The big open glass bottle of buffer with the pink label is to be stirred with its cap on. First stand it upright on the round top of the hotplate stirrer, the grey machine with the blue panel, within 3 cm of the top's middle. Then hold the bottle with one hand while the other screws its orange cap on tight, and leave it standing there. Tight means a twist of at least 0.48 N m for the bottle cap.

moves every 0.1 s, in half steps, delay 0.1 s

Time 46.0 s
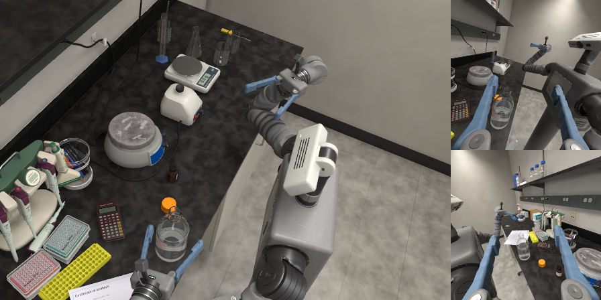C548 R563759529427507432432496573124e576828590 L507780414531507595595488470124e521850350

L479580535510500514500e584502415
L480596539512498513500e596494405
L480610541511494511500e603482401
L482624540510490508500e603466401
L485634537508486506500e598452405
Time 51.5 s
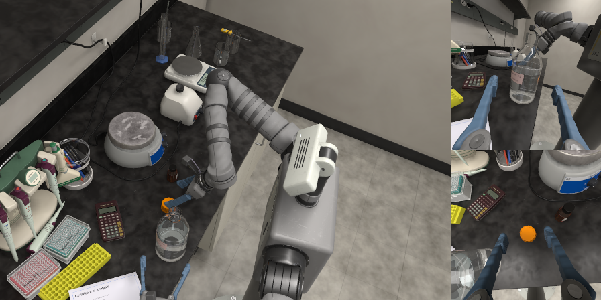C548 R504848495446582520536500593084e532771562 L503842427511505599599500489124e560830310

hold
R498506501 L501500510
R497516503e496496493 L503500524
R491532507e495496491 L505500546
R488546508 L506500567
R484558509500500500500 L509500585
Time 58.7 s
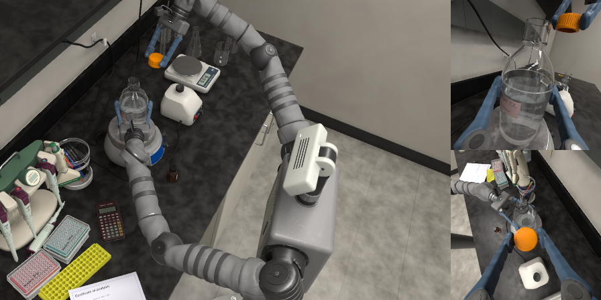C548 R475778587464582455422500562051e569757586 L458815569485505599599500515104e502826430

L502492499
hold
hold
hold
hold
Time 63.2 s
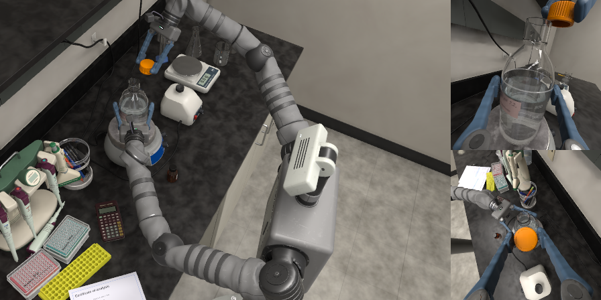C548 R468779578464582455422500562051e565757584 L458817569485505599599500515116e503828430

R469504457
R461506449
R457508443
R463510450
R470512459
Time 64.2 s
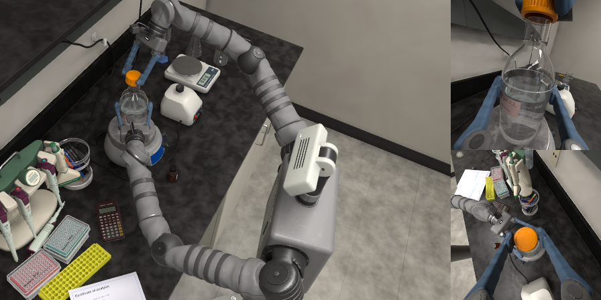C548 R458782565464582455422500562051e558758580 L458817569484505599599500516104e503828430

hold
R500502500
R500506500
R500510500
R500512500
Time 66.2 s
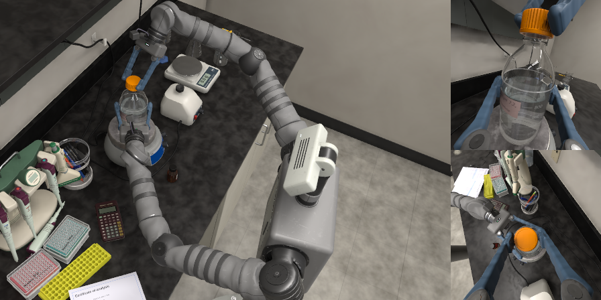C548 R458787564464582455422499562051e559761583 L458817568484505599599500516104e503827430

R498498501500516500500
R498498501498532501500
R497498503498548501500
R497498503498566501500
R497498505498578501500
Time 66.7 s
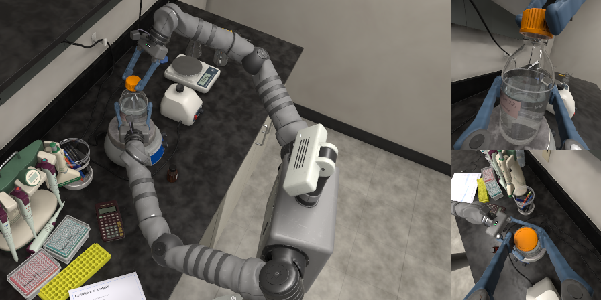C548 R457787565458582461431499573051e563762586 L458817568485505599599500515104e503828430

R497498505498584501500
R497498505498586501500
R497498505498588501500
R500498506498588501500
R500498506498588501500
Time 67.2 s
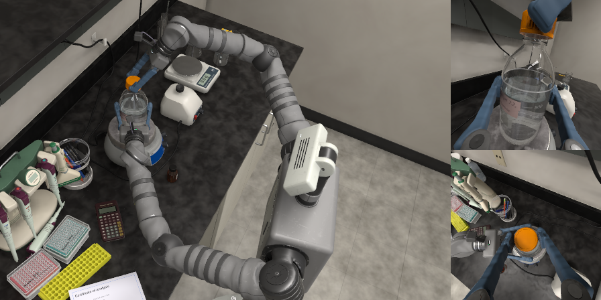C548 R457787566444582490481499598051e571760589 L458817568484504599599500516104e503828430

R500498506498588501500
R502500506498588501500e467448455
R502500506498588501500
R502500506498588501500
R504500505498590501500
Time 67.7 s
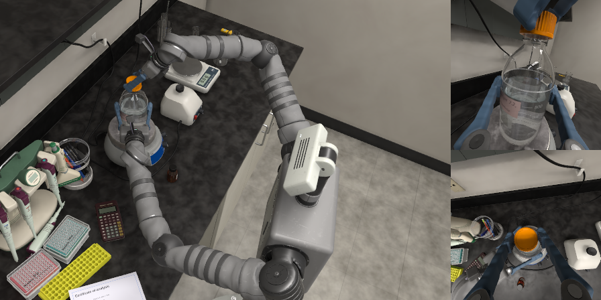C548 R457788567449582527545499589051e565749580 L458817568484504599599500516104e503828430

R504500505499590502500
R504500505499588502500
R503500503499582502500
R503500503501572502500
R502500501501556502500
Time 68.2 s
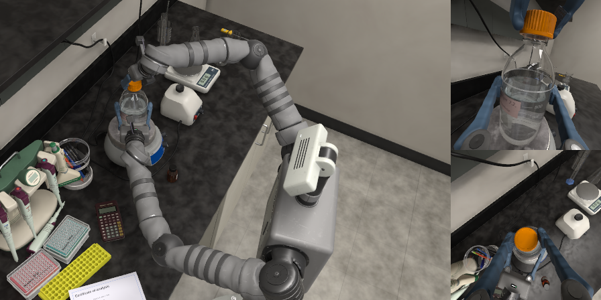C548 R458788568470582549585499553051e554743567 L458817568484504599599500516104e503828430

R502500501501540502515
hold
hold
hold
hold
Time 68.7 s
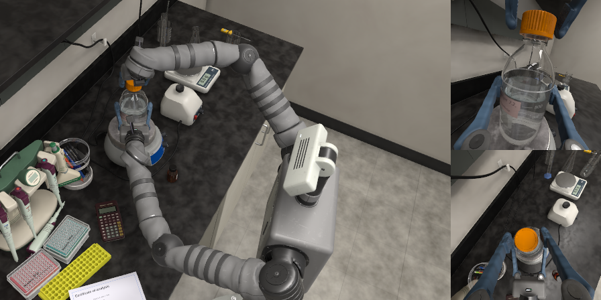C548 R458787568484582555596499529066e548741559 L458817568484504599599500516104e503828430

R499500498500492500500
R499500498500480500500
R498500499500460500500
R498500499500440500500
R495500497498420501500
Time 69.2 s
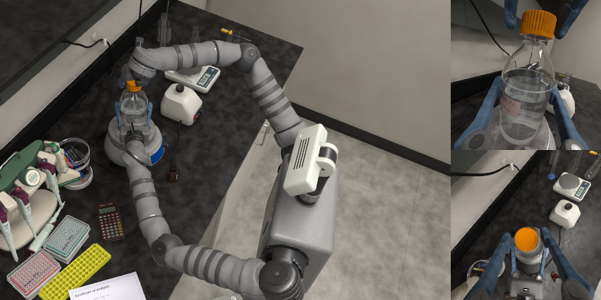C548 R458787568479582554593499537066e550741562 L458817568484505599599500516104e503828430

R495500497498406501500
R496498495498398501500
R496498495500396500500
R498498492500394500500
R498500492500394500500
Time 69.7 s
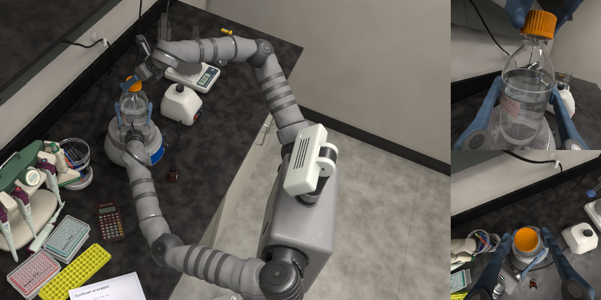C548 R457788567452582532554499584066e564749579 L458817568484505599599500516104e503828429

R498500492499394502500
R498498494499394502500
R500498494499392502500
R501498496501392502500
R502498493501396502500
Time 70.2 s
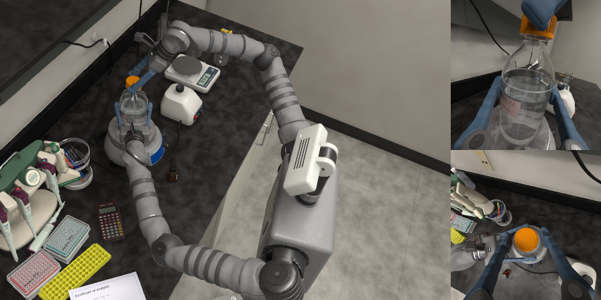C548 R457788566444582491484500599066e571760589 L458817568484505599599500516104e503827430

R502500493501402502500
R502500493500418500500
R503500497500434500468
R501500498500458500500
R501500498501476502500
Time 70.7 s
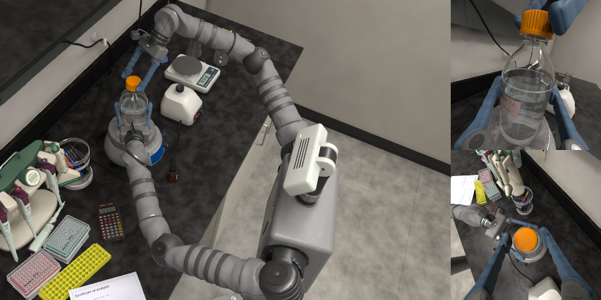C548 R457787565460582459429500570066e562762585 L458817568484505599599500516104e503827430

hold
hold
hold
hold
R500500500500500500500
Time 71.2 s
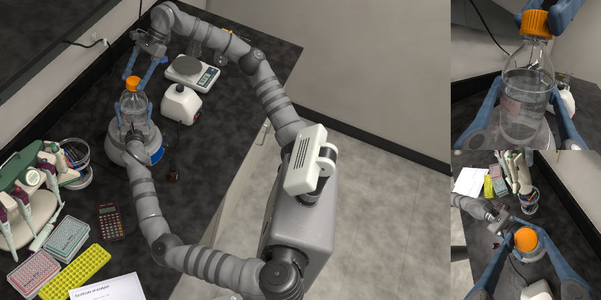C548 R458788564464582455422500562052e559762583 L458817568484505599599500516104e503827430

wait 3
R500500500500506500500
R500500500500516500500
R499500502500534500500
R499500502500550500500e549498526
R499500502500566500500
R497500505500576500500
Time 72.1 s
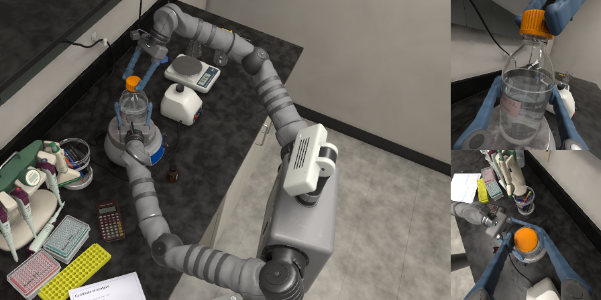C548 R457788565458582461432500573052e563762586 L458817568485505599599500515104e503827430

R499500504500582500500
R499500504500586500500
R499500504498588501500
R500500506498588501500
R500500506500588500500
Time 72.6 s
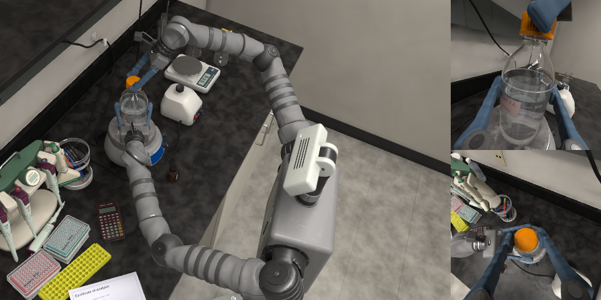C548 R457788566444582489481499598052e572760589 L458817568485505599599500515104e503828429

R502500506500588500500
R502502506500588500500
R502502506500588500500
R504502505500588500500
R504502505500588500500e442446427
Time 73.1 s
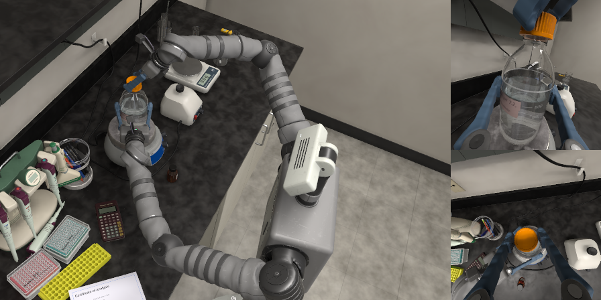C548 R457788567448582523540499592052e567752582 L458817568484504599599500516104e503828430

R503502503500588500500
R503502503500588500500
R503502503500582500500
R504502501500572500500
R504502501501554502500
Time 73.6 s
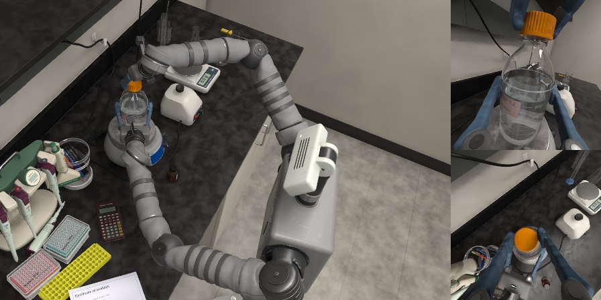C548 R458788568470582549585499553052e555742567 L458817568484504599599500516104e503828430

R502502499501538502515
R502500499500522500500
hold
R499500498
hold
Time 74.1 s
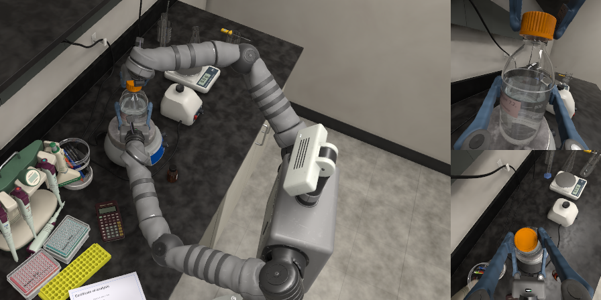C548 R458788568484582555596499528060e548741559 L458817568484504599599500516104e503828430

hold
R500502500500498500500
R500502500500492500500
R498500501500480500500
R498500499500460500500
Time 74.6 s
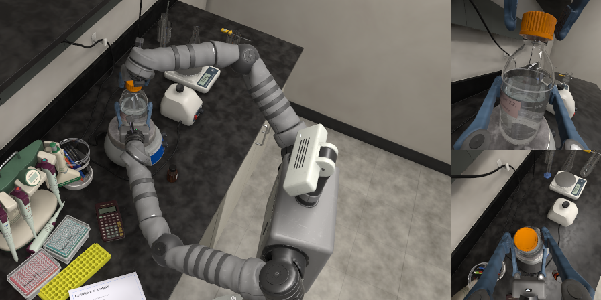C548 R458788568484582555596499529067e548741559 L458817568484505599599500516104e503828430

R496500499500440500500
R496500499498420501500
R495498497498406501500
R496498495498398501500
R496498493501394502500
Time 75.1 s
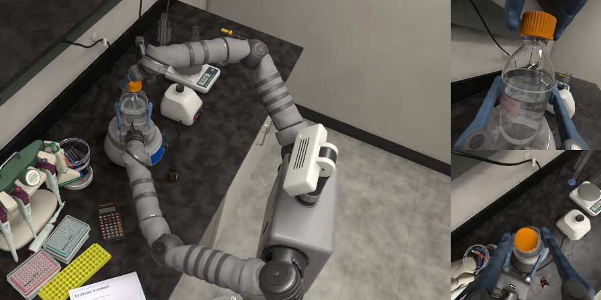C548 R457788568463582544576499565067e558744571 L458817568484505599599500516104e503827430

R498500492501394502500
R498500492499394502500
R498500494498394501500
R498500494498394501500
R500498494501394502500
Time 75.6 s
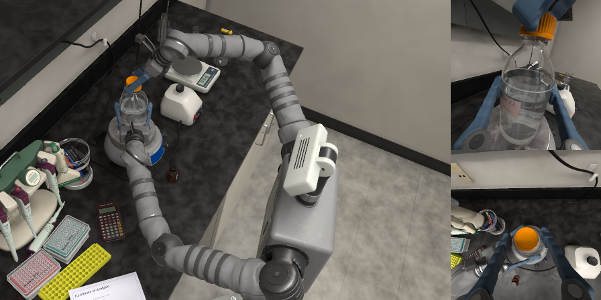C548 R457788566444582508513499599067e571756586 L458817568484505599599500516104e503828429

R500498494501394502500
R502498493501398502500
R502498493499406502500
R503500495499422502500
R503498497499442502468
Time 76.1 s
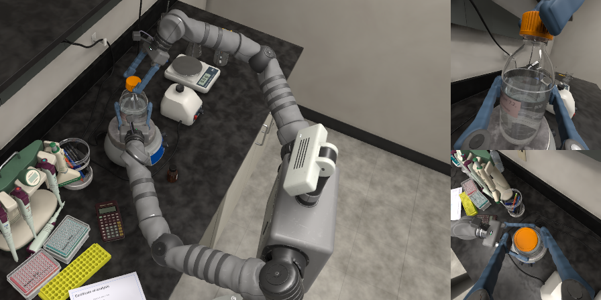C548 R457788565452582469445500584067e567762588 L458817568484505599599500516104e503827430

R501500498501464502500
hold
hold
R500500500502498499500
hold
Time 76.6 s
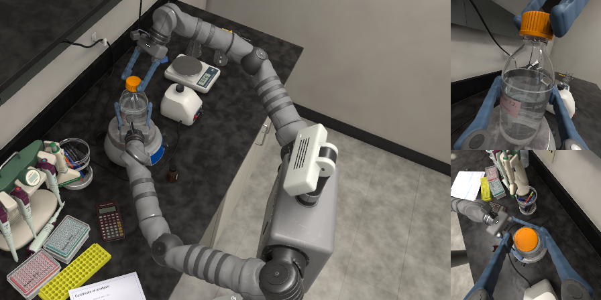C548 R458788565461581457425500566053e561762585 L458817568484505599599500516104e503827430

hold
hold
hold
hold
R500500500500508500500
R500500500500516500500
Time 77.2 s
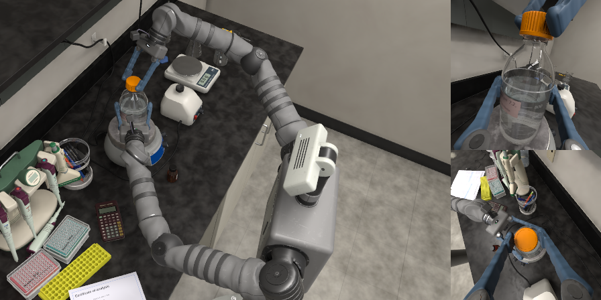C548 R457788565462582457425500566052e561762584 L458817568484505599599500516104e503827430

R500500500500532500500
R499500502500548500500e543496521
R499500502500566500500
R499500504500578500500
R499500504500584500500
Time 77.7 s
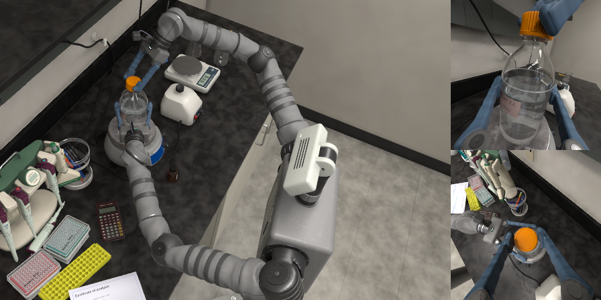C548 R457788565451582470447499585052e567762587 L458817568485505599599500515104e503827430

R499500504498586501500
R499500504498586501500
R500500506498588501500
R500502506498588501500
R502502506498588501500
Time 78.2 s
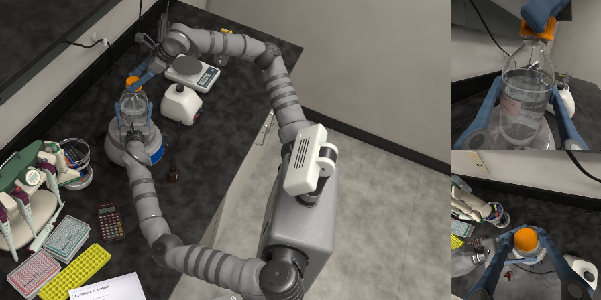C548 R457788566443582503504499600052e572758588 L458817568484504599599500516104e503828429

R502502506500584500500
R501502504500580500500
R503502503498572501500
R503502503498564501500
R503502503498558501500e461464449
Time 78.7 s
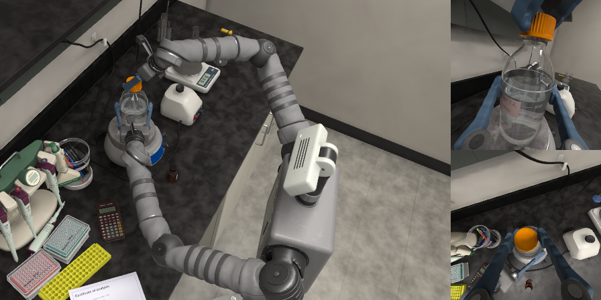C548 R457788567452582533556499583052e565749580 L458817568484504599599500516104e503828430

R502502501500554500500
R502502501500552500500
R502502501498552501500
R502502501498548501500
R501502502500542500500
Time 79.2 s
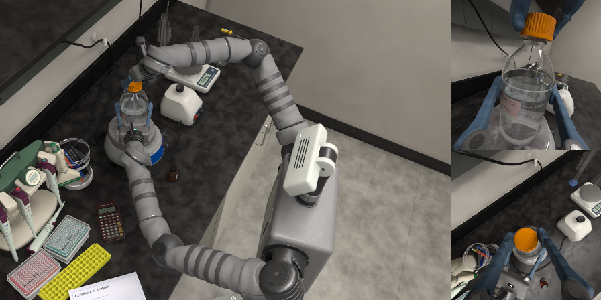C548 R458788568466582547581499559052e557743570 L458817568486504599599500514104e503828430

R501502502500530500500
R500502500500520500500
R500502500500514500500
hold
R500502500500510500500
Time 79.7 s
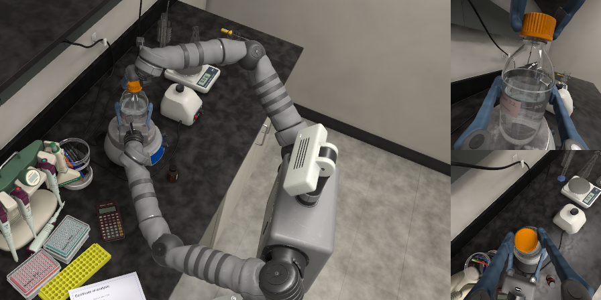C548 R458788568473582551588500547051e553741565 L458817568487504599599500513104e503828430

hold
hold
hold
R500500500500500500500 L500500500500500500500
hold
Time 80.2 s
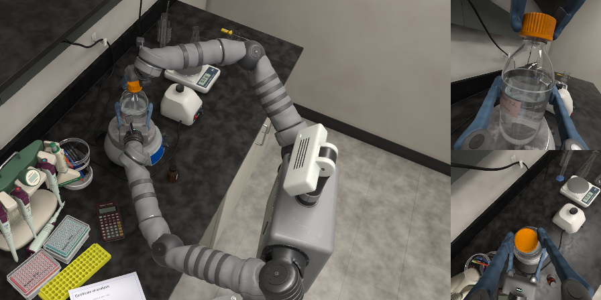C548 R458788568474581552589500545051e553741564 L458817568487505599599500513104e503828430

hold
hold
hold
hold
hold
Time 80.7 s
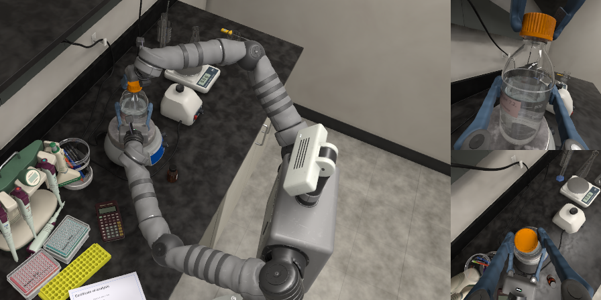C548 R458788568474581552589500545051e553741564 L458817568487504599599500513104e503828430

hold
R500500500500500500514 L500500500500500500512
hold
hold
hold
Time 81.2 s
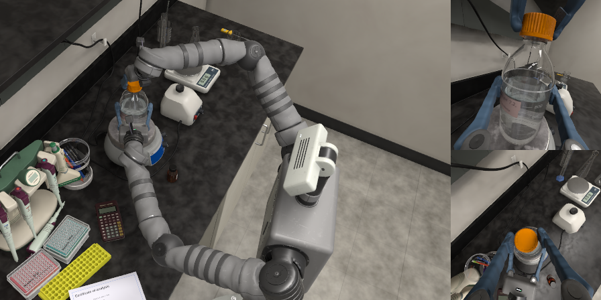C548 R458788568474581552589500545051e553741564 L458817568487504599599500513114e503828430

hold
hold
R502498499500500500524 L499500498500500500508
R503492495500504500500 L498500492498496501500
R505482488500506500500 L499498482498494499500
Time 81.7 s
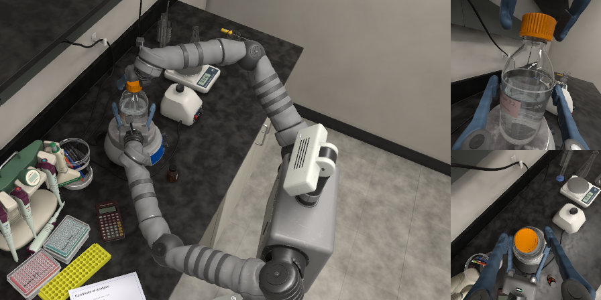C548 R458788568474581552589500545089e553741564 L458817568487504599599500513124e503828430

R509464479 L503496460
R514444469 L507494436
R520426459 L513492413
R524412450 L517490396
R525410447 L519488387
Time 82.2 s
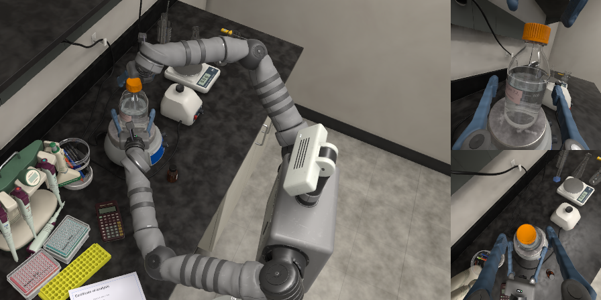C548 R461779563475582552590500543089e554737560 L459816557484506599599500516124e499829419

R525414447 L519486387
R521430457 L519486402
R516448469 L516490423
R509470481 L511492449
L505494472
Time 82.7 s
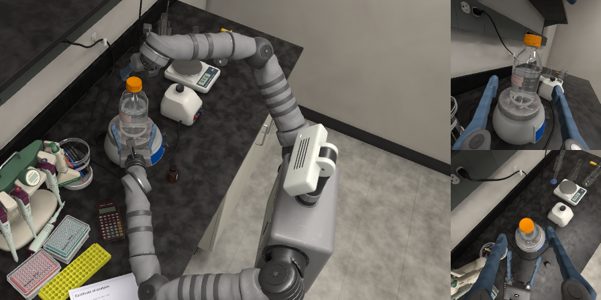C548 R465764554475581552590500543089e556728552 L463814538484506599599500516124e497833398

hold
hold
hold
hold
hold
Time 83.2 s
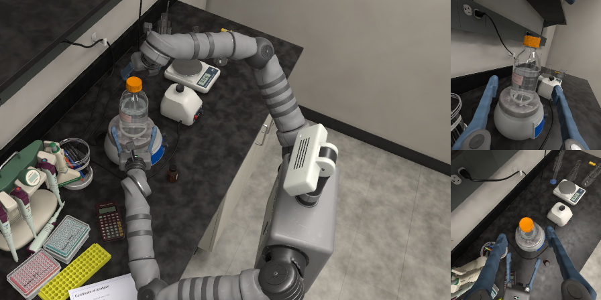C548 R465763553475582552590500543089e556727551 L463813535484506599599500516124e497833395

hold
hold
hold
hold
hold
